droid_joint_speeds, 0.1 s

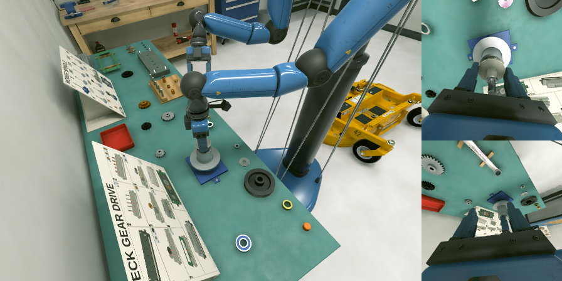R joints 26 -9 118 35 -101 -72, 416 -242 214, 33 47 -82, -82 57 0, 64. L joints -24 25 70 0 -95 0, 545 10 145, 0 0 -100, 41 91 0, 55. Torso joints 845. Base. Camera 722 446 673, -29 -60 -75, -86 50 -7

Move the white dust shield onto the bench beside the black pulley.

[0.00, 0.00, 0.00, 0.00, 0.00, 0.00, 0.32, 0.01, 0.04, 0.58, 0.00, -0.61, 0.03, 0.53, 0.000, 0.000, 0.000, 0.00]
